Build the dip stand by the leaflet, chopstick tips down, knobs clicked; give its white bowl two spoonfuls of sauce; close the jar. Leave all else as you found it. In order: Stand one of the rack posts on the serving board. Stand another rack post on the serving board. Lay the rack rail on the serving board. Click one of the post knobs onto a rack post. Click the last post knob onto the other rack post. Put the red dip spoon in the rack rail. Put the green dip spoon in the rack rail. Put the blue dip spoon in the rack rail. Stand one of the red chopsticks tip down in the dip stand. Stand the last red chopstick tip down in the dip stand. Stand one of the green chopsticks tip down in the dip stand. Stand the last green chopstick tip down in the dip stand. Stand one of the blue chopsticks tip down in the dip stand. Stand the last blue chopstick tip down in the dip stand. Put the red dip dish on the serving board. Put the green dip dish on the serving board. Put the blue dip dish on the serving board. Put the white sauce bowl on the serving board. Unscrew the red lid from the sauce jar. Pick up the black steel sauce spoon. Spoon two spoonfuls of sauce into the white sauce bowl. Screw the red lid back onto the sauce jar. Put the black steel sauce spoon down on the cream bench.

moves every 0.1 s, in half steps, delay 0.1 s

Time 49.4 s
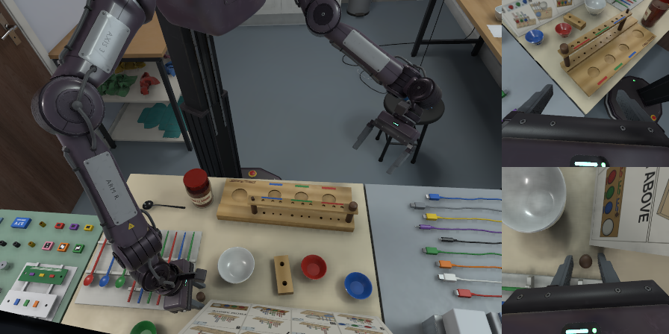C550 R454705313531595502505500400042e421573353 L576670393442571459442500582110e545599467

R499498503500500500460
hold
R499496503500500500473
hold
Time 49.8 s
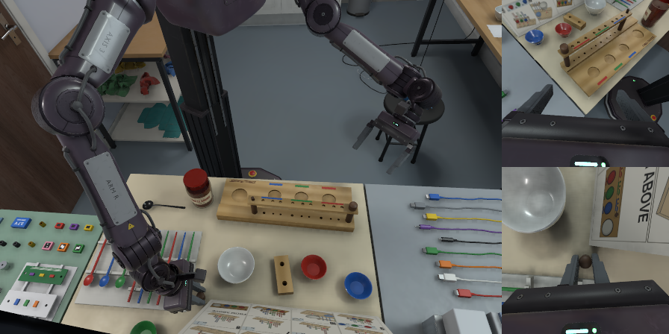C550 R454705313531595502505500400021e421574353 L576670393442571459442500582110e546599467

hold
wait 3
R501478504
R503458508
R512442526500494500500
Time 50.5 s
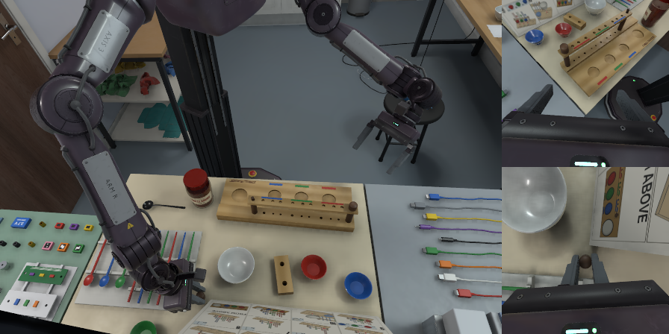C550 R454704313531595502505500400020e420572353 L576670393442571459442500582110e546599467

R528434549500486500500
R538432564500482500500
R542432571500482500500
R544436574500480500500
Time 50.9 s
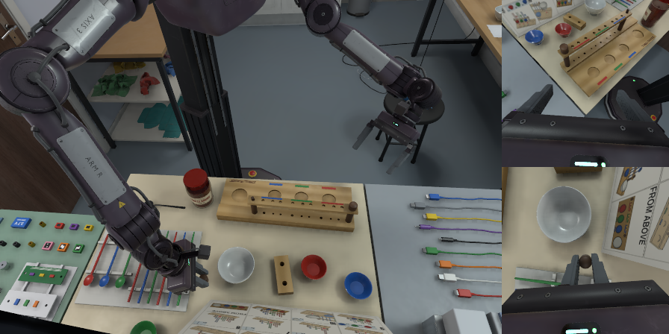C550 R459690322531595504514500401020e413559352 L575670393442571459442500582110e546599467

R546440577502478499500
R549448581502478499500
R548454583500478500500
R550460587500478500500
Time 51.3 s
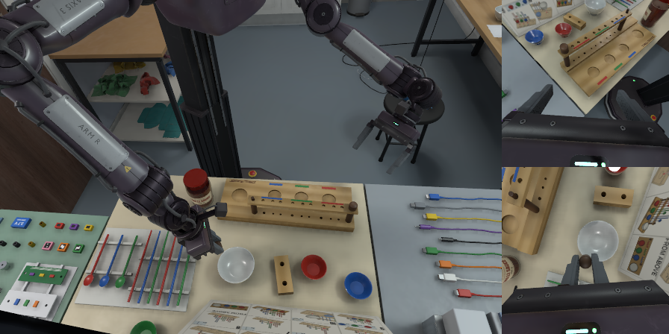C550 R470677338530595509529500404020e409550353 L576670393442571459442500582110e546599467

R553464587500476500500
R552476590500476500500
R552488590500476500500
R551498588502476499500
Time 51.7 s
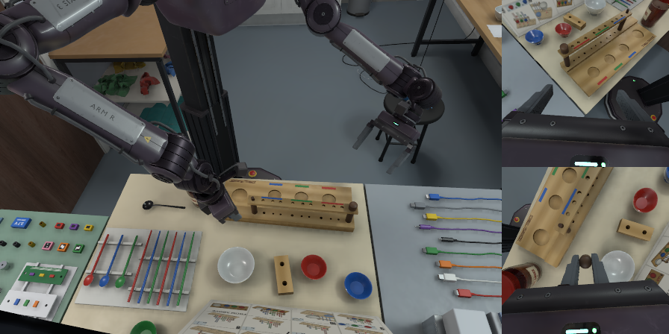C550 R480671355528595513544499410020e410549353 L576670393442571459442500582110e546599467

R546506577502478499500
R529518551500486500500
R513528523
R503526508
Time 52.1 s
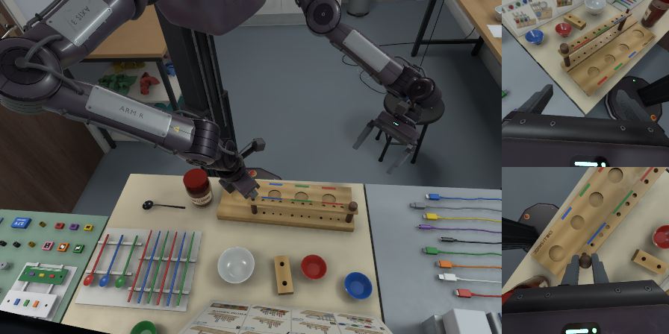C550 R491672373525595518559500419020e415558351 L576670393442571459442500582110e545599467

R498518504e514510496
R497508502
hold
hold
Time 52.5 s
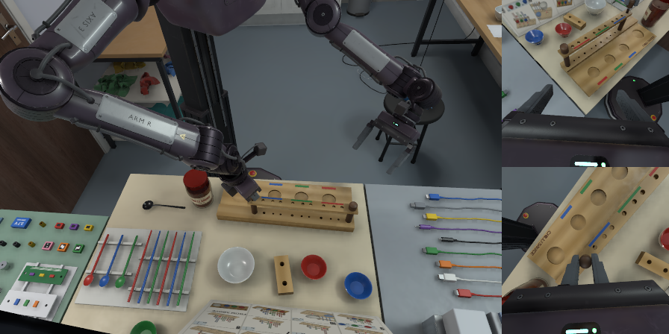C550 R491676373525595518559500419020e417561350 L575670393442571459442500582110e545599467

hold
R499502503
R498506504501500502500
R498510504
R498514501
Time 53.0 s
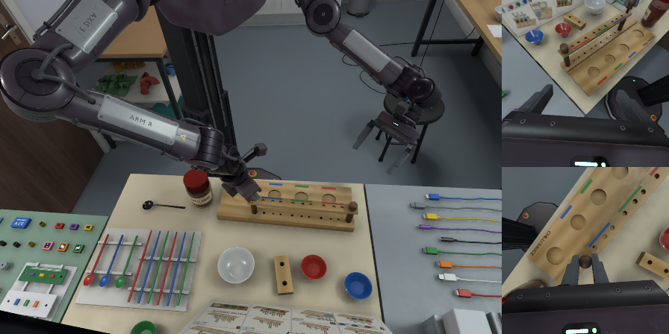C550 R491677374525595519559501419020e417561350 L576670393442571459442500582110e545599467

R498518501
R499516503
R499508503
hold
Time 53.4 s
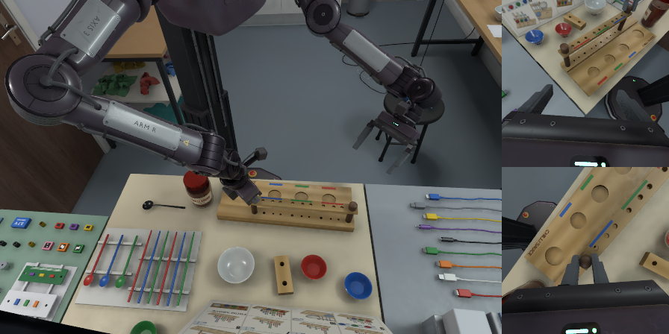C550 R491681374525595519559501419020e419564350 L576670393442571459442500582110e545599467

hold
hold
R499508503
R501514504
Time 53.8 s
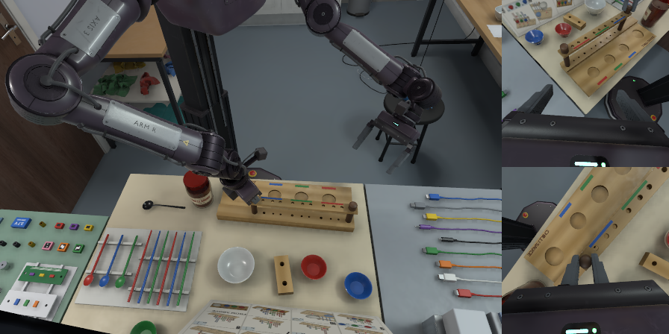C550 R491681373525595519559501419020e419563350 L575670393442571459442500582110e546599467

R499518503498500501500
R499520503
hold
hold
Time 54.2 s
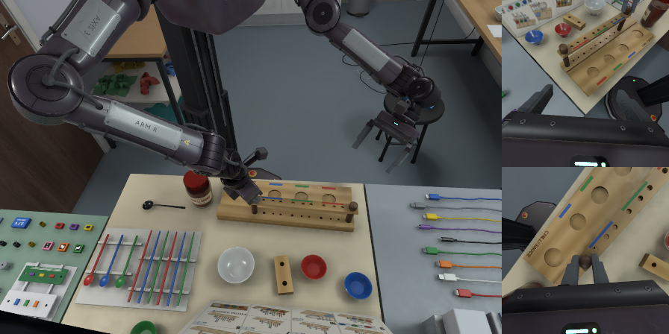C550 R491681374525595519559500419020e419564350 L575670393442571459442500582110e546599467

R496514501
R496508501
R496504501
R496500501
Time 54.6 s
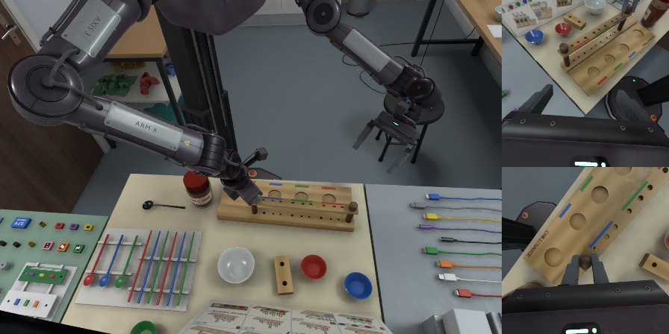C550 R491681374525595519559501419020e419564350 L576670393442571459442500582110e546599467

hold
hold
R497500502498500501514
hold
hold
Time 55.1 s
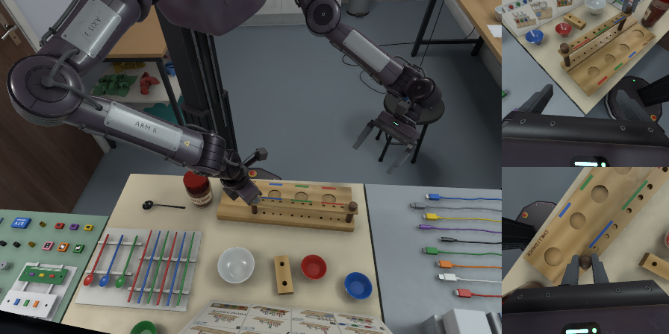C550 R491681373525595519559501419020e419564350 L576670393442571459442500582110e545599467

hold
hold
hold
R496478501
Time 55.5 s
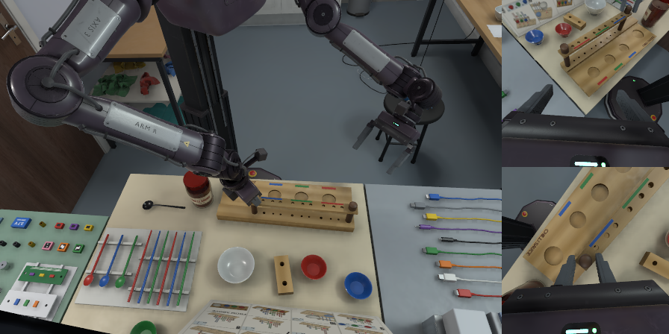C550 R491681373524595518559501419034e419564350 L576670393442571459442500582110e545599466

R488462496500502500500
R473462489501510502500
R458474484503518505488
R446488480506526508500
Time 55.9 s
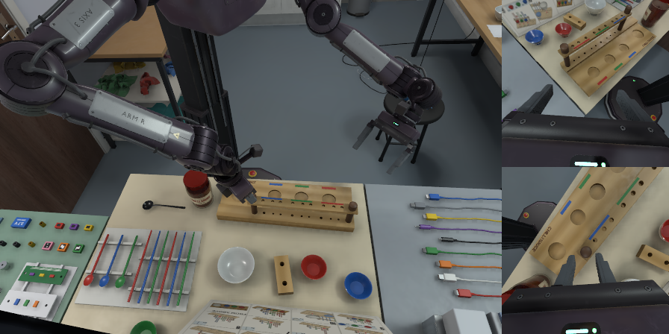C550 R487675371524595518555502416034e415558351 L576670393442571459442500582110e545599467

R439500480506532508500
R435508481505536511500
R436508480505536511500
R436506480506534508500
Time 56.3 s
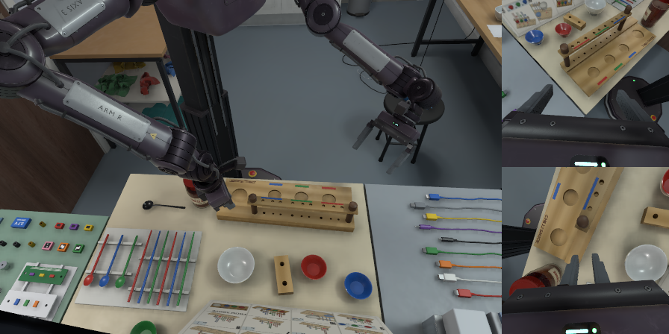C550 R473675366521596516532509406022e410551353 L575670393442571459442500582110e545599467

R435506481506534508500
R435508481505536511500
R436506480505536511500
R435506481505534511500
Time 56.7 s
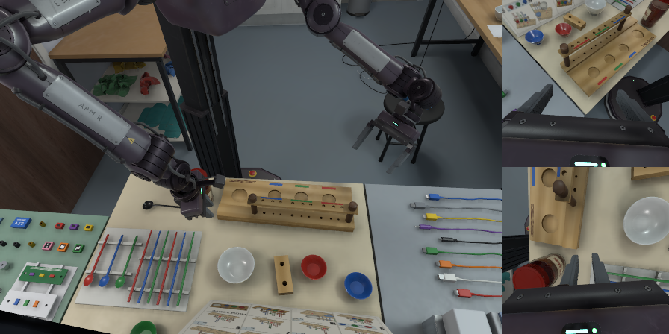C550 R459677361518597515505514401022e407545355 L576670393442571459442500582110e546599467

R435506478505534511500
R436506480506536508500
R435506481504536509500
R436506480505534511500
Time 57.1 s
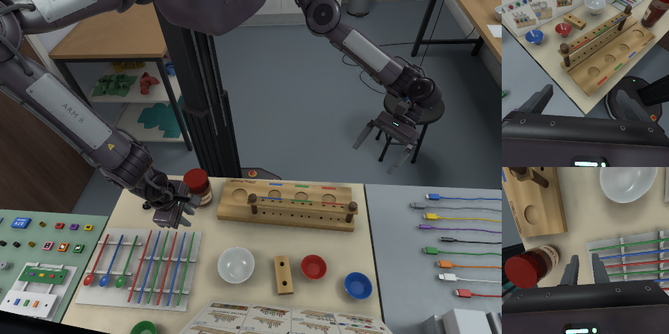C550 R445679356515598515477518404022e405541356 L576670393442571459442500582110e546599467

R435506481507534510500
R435506481504536509500
R435506481504536509500
R436506480505534511500
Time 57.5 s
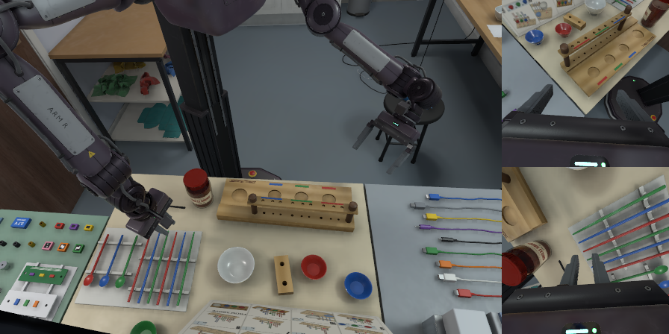C550 R431680351511598515450519415022e405539357 L576670393442571459442500582110e546599467

R437506482507534510500
R436508483507536510500
R435506481505536511500
R436506480505534511500
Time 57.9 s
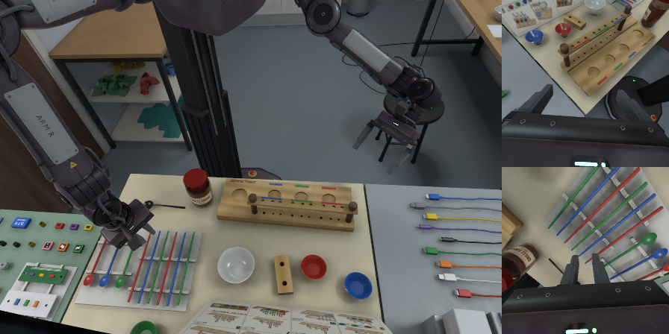C550 R418682347508598517431518430022e405540357 L576670393442571459442500582110e546599467

R437506482504534509500
R436506483504536509500
R436506483505536511500
R435506481505534511500
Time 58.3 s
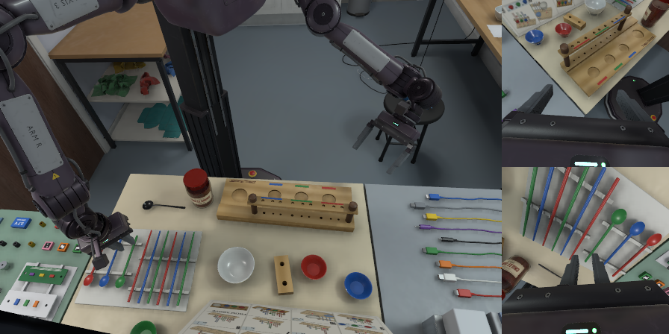C550 R402684342505598519412514455022e405542356 L576670393442571459442500582110e546599467

R436504480504534509500
R437506482506536508500
R436506483507536510500
R437506482505534511500
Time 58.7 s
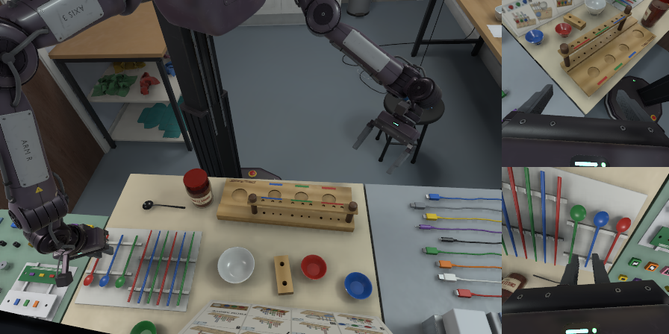C550 R388685337504597523402508481022e406548355 L576670393442571459442500582110e546599467

R438506483505534511500
R448514487503530508500
R458524494502522506500
R476528504501512504500
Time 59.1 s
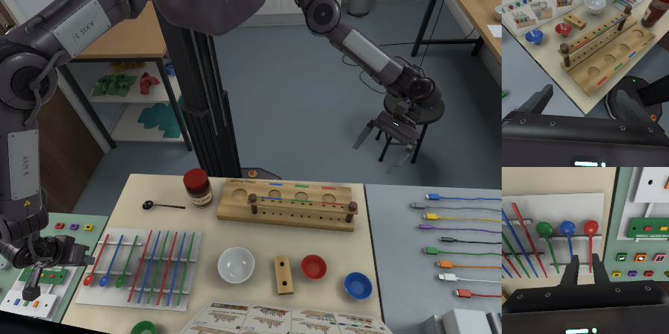C550 R376688333503597526400501505022e408557355 L576670393442571459442500582110e546599467

R493526507
R500514507
hold
R499498503500500500500
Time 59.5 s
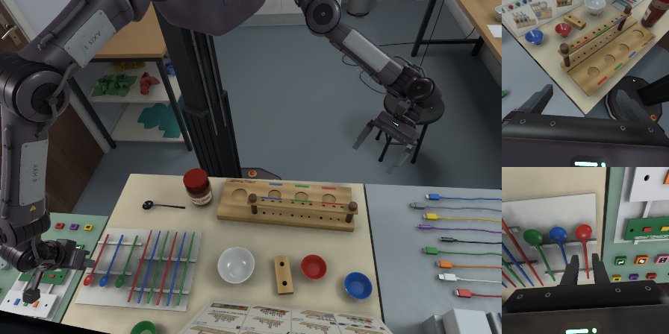C550 R374693334502597526400500509022e409565356 L576670393442571459442500582110e546599467

hold
hold
R500514507
R502530513
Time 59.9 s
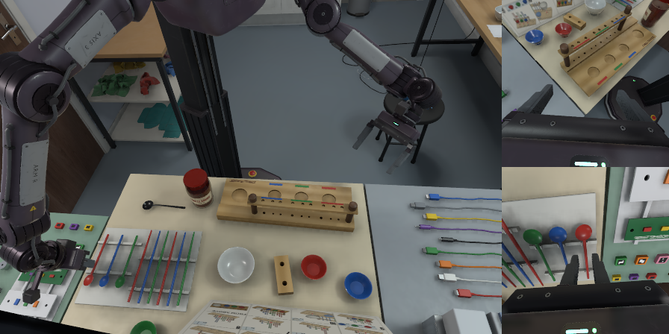C550 R374693334502597526400500509022e409565357 L576670393442571459442500582110e546599467

R503538515
R501538512
R501532512
R499520510
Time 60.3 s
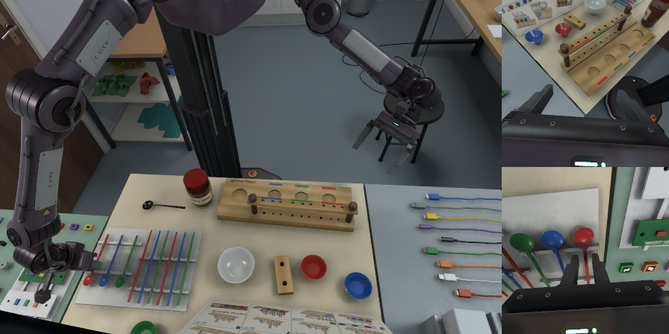C550 R374702336502596526400500509022e409574360 L576670393442571459442500582110e546599467

R499508506
hold
hold
R502498503500500500478
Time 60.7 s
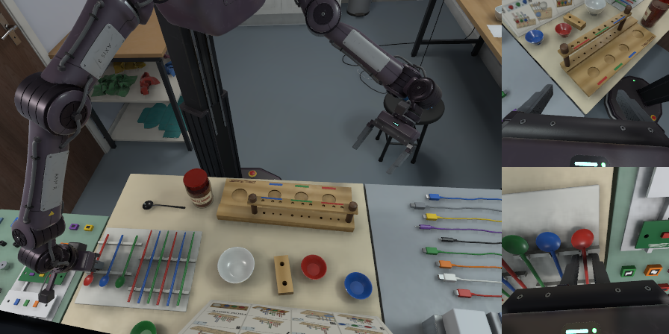C550 R374704337502597526400500509022e410577361 L575670393442571459442500582110e546599467

hold
hold
hold
hold
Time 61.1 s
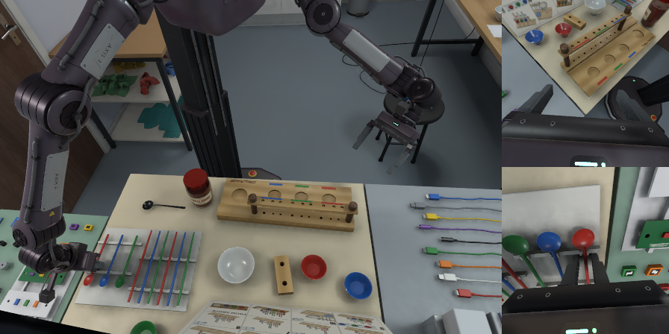C550 R375704337502597526400500509013e410577361 L576670393442571459442500582110e546599467

hold
hold
hold
R501476502
R507456503497500499500
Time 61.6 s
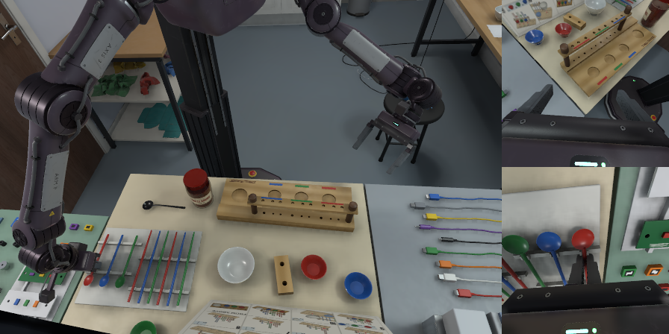C550 R375704337502596526400500509005e410577361 L576670393442571459442500582110e546599467

R530450506491496497500
R561452512484490491500
R582452515481486489500
R596452518477486487500
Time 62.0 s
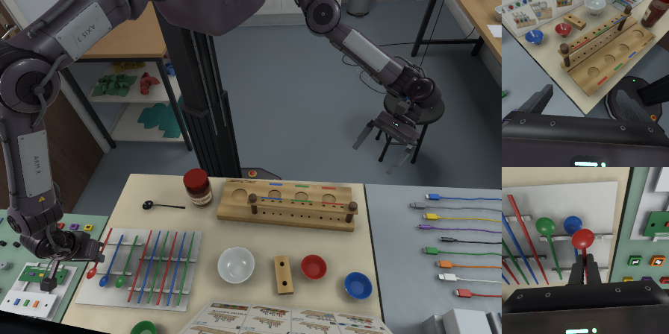C550 R384693338505598517400504503005e408559356 L575670393442571459442500582110e546599467

R601454519476484485500
R601454519476484485500
R605456517476484485500
R605456517474484486500
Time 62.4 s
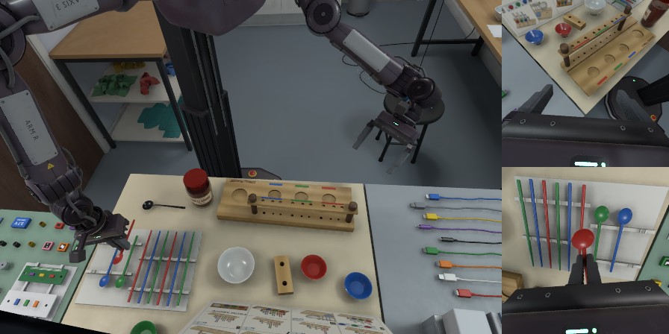C550 R406683341514599500401514490005e405541356 L576670393442571459442500582110e546599467

R606458519473484484500e504466502
R604460520473484484500
R604462520474484486500
R608462517473482484500
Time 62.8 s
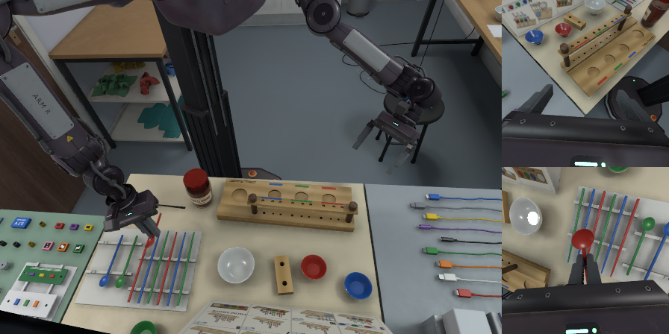C550 R429674345525595482406520474005e406533357 L576670393442571459442500582110e546598467

R609464519473482484500
R609468519473484484500
R609468519473484484500
R609468519473482484500
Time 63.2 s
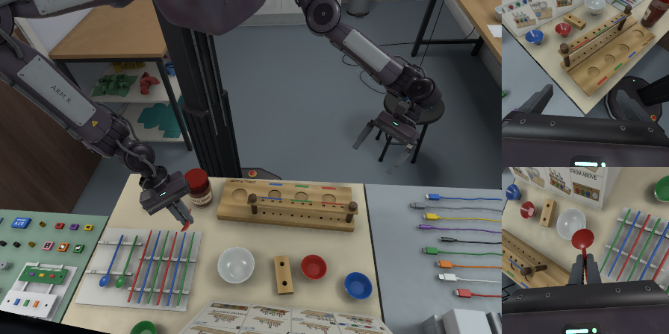C550 R453667348539586468413523458005e405534357 L576670393442571459442500582110e546599467

R610468521473482484500
R608468522473484484500
R610470521471484486500
R611472522471482486500
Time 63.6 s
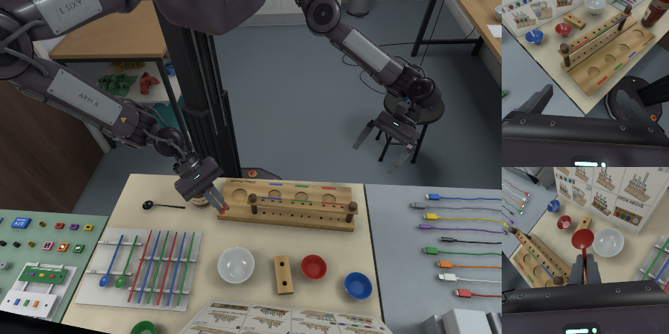C550 R478660352553574458422523442005e406545355 L576670393442571459442500582110e546599467

R611476522471482486500
R611478522470482484500
R612480524472482483500
R610482525473482484500
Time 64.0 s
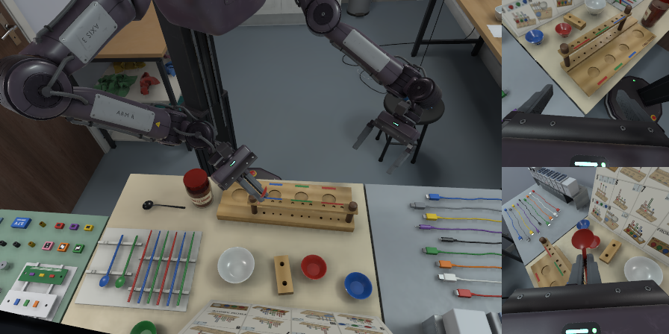C550 R502655356567557451433517428005e411564355 L576670393442571459442500582110e546599467

R610482525471482486500
R611484527471482486500e559580513
R609486526471484486500e565572515
R603488525474484486500e563562518
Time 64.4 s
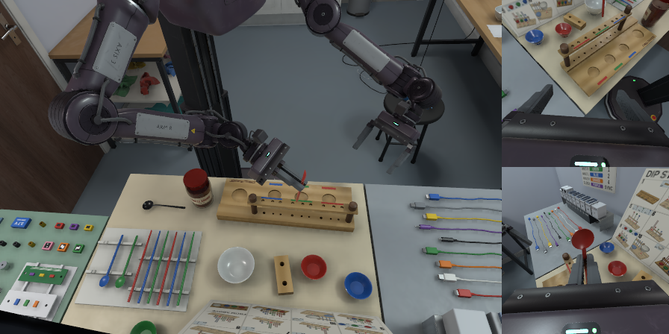C550 R527652361579538451445507417005e421583358 L576670393442571459442500582110e545599467

R574502521481488489500e548546518
R538522513489492495500
R512526507496496498500
R501520504
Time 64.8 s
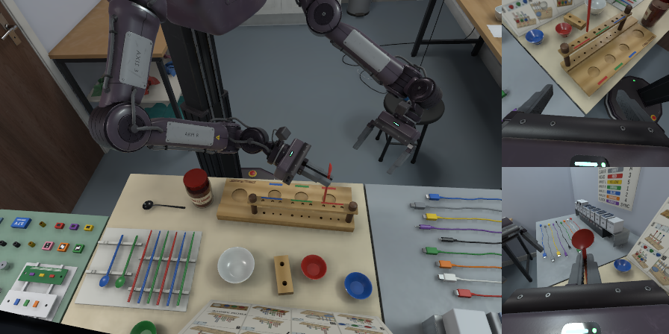C550 R541654364584526453452499412005e432594362 L576670393442571459442500582110e545599467

R498510504
hold
hold
hold
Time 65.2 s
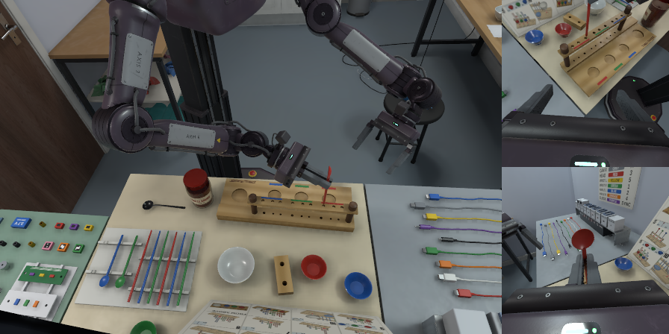C550 R541657365585526453452500412005e433595363 L575670393442571459442500582110e545599467

R499502498
R498506497503500501500
R499510498
R499514503
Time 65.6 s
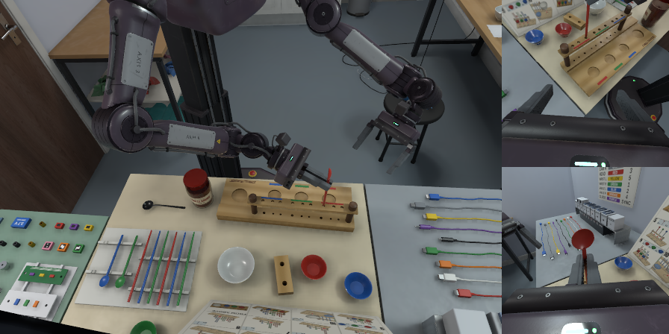C550 R541658364584527454452501412005e433595363 L576670393442571459442500582110e546599467

R499520506
R499524503
R499534503
R498542504
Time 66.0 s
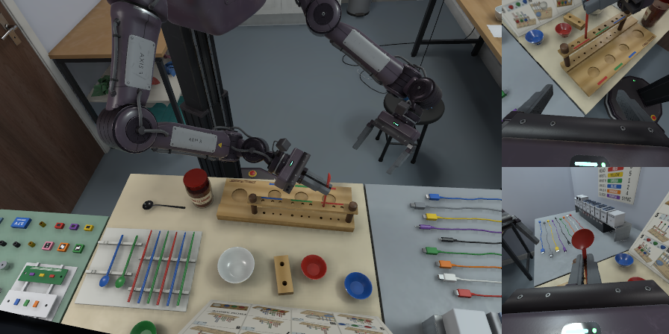C550 R541663364584527454452501412005e434597364 L576670393442571459442500582110e545599467

R499544506
R499538503
R499530503
R499520503e514510507
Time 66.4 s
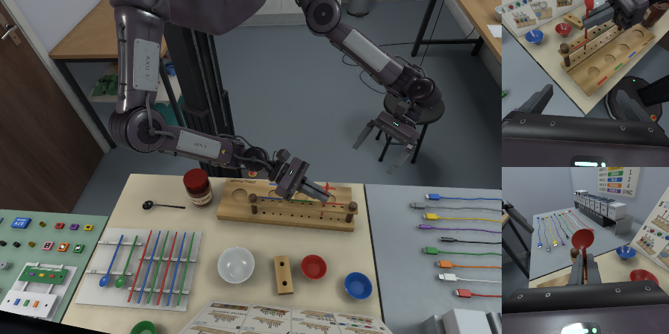C550 R541672364584527454452501412005e436602368 L576670393442571459442500582110e545599467

R499510503e513504501
hold
hold
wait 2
R498502504
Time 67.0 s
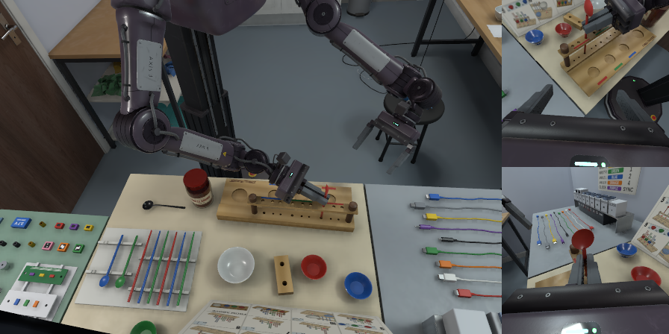C550 R541674364584527454452501412005e438603369 L576670393442571459442500582110e545599467

R499508503
R499514503
R499514503
R499514503
